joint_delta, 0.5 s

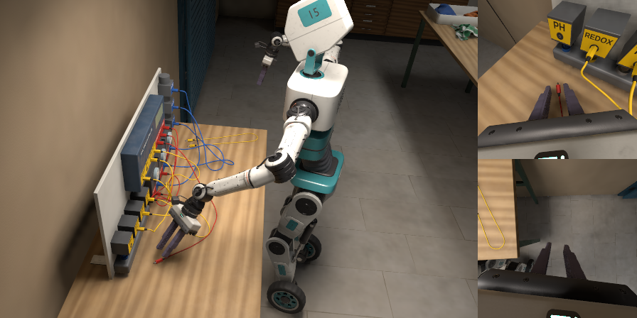R joints 132 90 -127 114 -92 81 -161, 415 -439 191, 25 3 -97, 10 -100 0, 32. L joints 78 97 -110 90 44 -40 81, 377 741 55, 36 53 -77, 83 -56 0, 32. Torso joints 389. Base. Camera -196 1679 1274, 25 -76 -59, -93 -35 6

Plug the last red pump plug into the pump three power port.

R500500500500500500500500 L495491495488498512505500 B500500500
